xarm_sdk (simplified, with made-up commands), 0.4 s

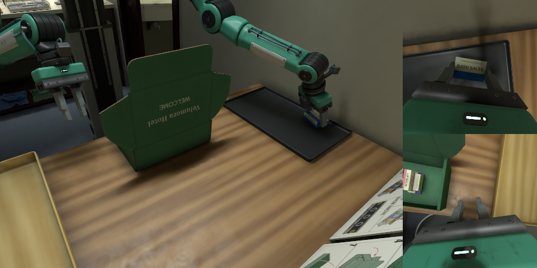R 456 -209 911, 47 -1 -88, 31 -94 17, 30. L 714 502 794, 11 39 -92, 96 -29 0, 69. Base. Camera 1086 -279 1279, -64 48 -61, 58 81 4
right.set_servo_cartesian([456.2, -209.5, 910.8, 169.2, -26.0, 22.9])
right.set_gripper_position(235)
left.set_servo_cartesian([714.1, 501.9, 793.5, -179.8, -23.7, 72.9])
left.set_gripper_position(536)
base.move(0.0, 0.0, 0.0)

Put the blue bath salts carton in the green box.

right.set_servo_cartesian([455.5, -209.6, 911.1, 169.2, -26.0, 22.9])
left.set_servo_cartesian([664.6, 454.8, 840.9, -180.3, -23.5, 59.6])
left.set_gripper_position(491)
base.move(0.1, -0.1, 0.0)
